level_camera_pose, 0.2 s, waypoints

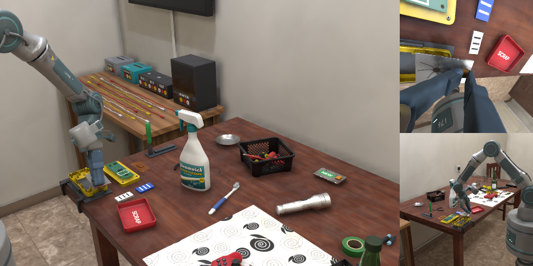R -360 706 1190, 9 91 -40, 49 -39 -78, 9. Base. Camera 780, -2 42 91, 100 5 0
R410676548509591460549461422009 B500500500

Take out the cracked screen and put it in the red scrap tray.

R420677536508591459544460420008
